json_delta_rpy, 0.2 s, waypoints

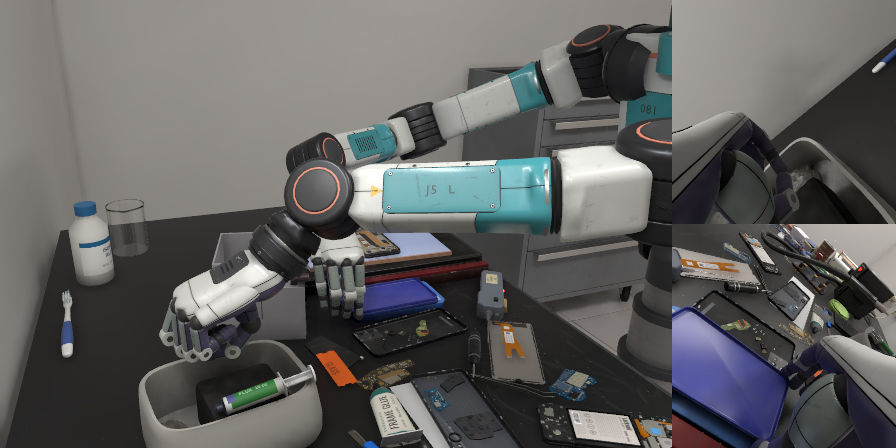R 562 -102 780, 0 -1 -100, 3 100 -1, 68, tips 15 5 123, 21 91 122, 4 85 123, -12 81 120, -28 82 106. L 796 99 842, 15 0 -99, -99 0 -15, 0, tips 18 -41 103, 20 -52 102, 7 -33 72, -8 -29 66, -17 -31 59. Camera 840 645 1198, -31 -88 -35, -94 33 0

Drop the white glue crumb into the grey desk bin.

{"right": {"position": {"x": -0.1, "y": 0.1, "z": -0.6}, "rotation": {"roll": 0.1, "pitch": 0.0, "yaw": 0.0}, "grip": 0.57, "thumb": {"thumb_x": 0.0, "thumb_y": 11.0, "thumb_z": -1.0}, "index": {"index_x": -0.7, "index_y": -14.5, "index_z": 1.1}, "middle": {"middle_x": 0.0, "middle_y": -0.2, "middle_z": 0.0}, "ring": {"ring_x": 0.0, "ring_y": 0.3, "ring_z": 0.0}, "little": {"little_x": 0.1, "little_y": 0.1, "little_z": 0.5}}, "left": {"position": {"x": 19.4, "y": 1.8, "z": -6.7}, "rotation": {"roll": 0.0, "pitch": -1.0, "yaw": 0.0}, "thumb": {"thumb_x": 0.5, "thumb_y": -2.9, "thumb_z": -1.6}, "index": {"index_x": 0.1, "index_y": 2.9, "index_z": -1.8}, "middle": {"middle_x": -0.1, "middle_y": 0.5, "middle_z": 0.8}, "ring": {"ring_x": -0.4, "ring_y": -0.3, "ring_z": -1.7}, "little": {"little_x": 1.5, "little_y": -0.2, "little_z": 0.9}}}
